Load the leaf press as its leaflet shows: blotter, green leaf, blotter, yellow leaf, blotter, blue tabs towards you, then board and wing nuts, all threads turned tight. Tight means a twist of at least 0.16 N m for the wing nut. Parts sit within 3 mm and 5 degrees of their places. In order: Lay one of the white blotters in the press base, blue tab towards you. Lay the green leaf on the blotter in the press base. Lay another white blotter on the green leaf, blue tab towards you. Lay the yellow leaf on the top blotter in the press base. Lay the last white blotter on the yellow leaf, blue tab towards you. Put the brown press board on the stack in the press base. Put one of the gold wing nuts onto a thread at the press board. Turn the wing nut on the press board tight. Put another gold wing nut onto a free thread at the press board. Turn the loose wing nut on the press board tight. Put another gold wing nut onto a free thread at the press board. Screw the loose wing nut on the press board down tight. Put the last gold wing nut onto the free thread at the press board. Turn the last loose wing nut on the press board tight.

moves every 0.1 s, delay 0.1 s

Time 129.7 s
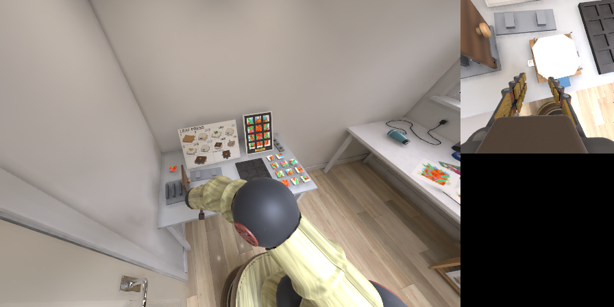C547 R473710354503591542600496503052e520568277

R493496516490518519500
R494497514491517516500
R495498513491516514500
R497498513490515513500
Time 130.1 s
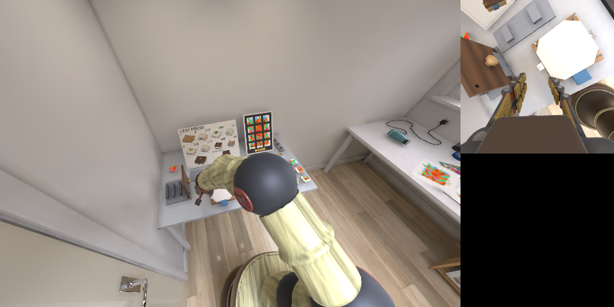C547 R468708361485594530593524472052e520563287

R496498512490514513500
R495497511490513514500
R494499513485516517500
R492499519479520522500
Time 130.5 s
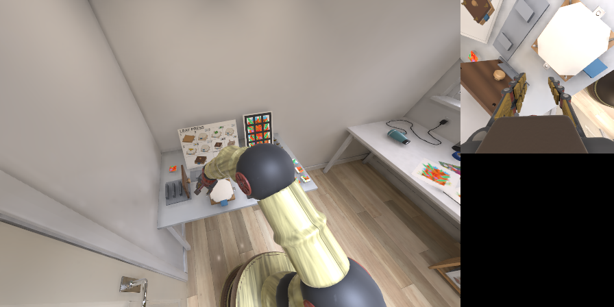C547 R466708367472594520579534449052e522565293

R490499523475520525500
R490498524473518527500
R490498523471515527500
R490498523470512527500
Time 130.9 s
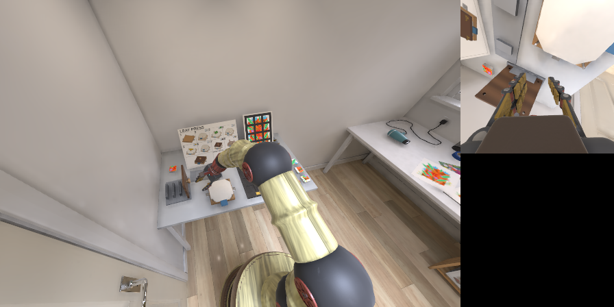C547 R461708376445584501549533419052e527576307

R490498522471509526500
R491499520473506524500
R494499515480503519500
R497499509487502512500
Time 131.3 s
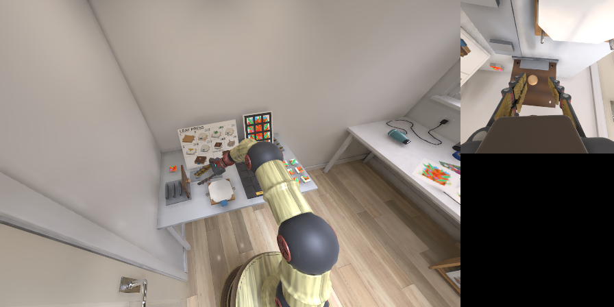C547 R456708386419555481528509405052e531595327

R498497502493501506500
hold
hold
hold
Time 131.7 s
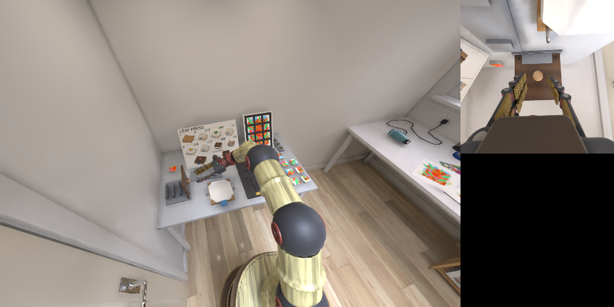C547 R455707389413543476527500404052e532603332

hold
hold
R501499499
hold
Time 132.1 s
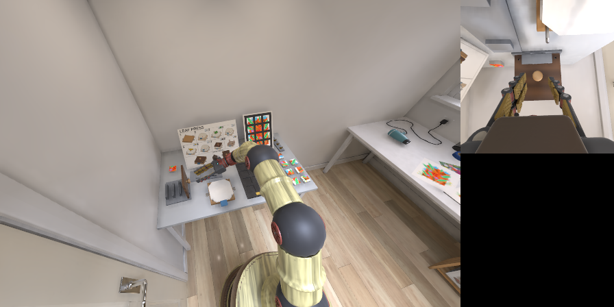C547 R455708389413543476527500404052e532603333

hold
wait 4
R496499498500500501500
R490501496
R483503493
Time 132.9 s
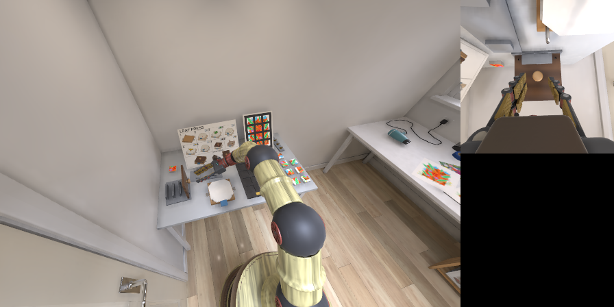C547 R454708389413542476527500404052e531604333

R479505492500499501500
R479506492
R483506494
R488503496
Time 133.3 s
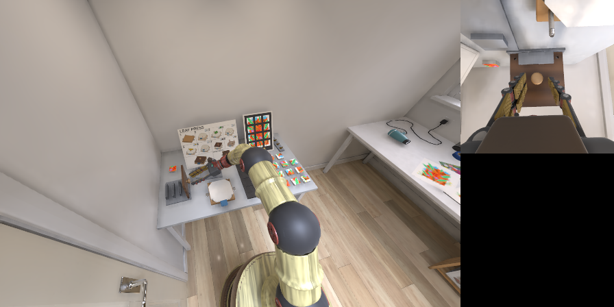C547 R446711386413541475528500404052e527607333

R493502496
hold
R500498498
hold
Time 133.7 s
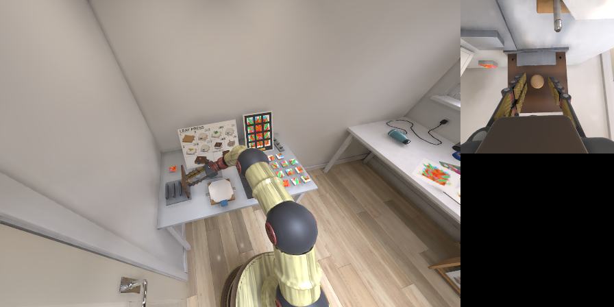C547 R442713385412541475528500404052e525608333

hold
R501498499500500500460
R501498499500500500460
R501498499500500500460
hold
R501498499500500500460
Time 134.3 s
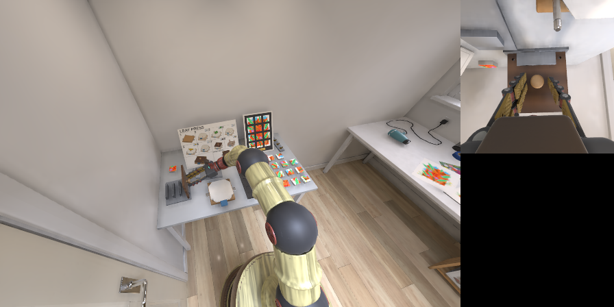C547 R442712385412541475528500404048e525608333

R501498499500500500460
hold
hold
hold
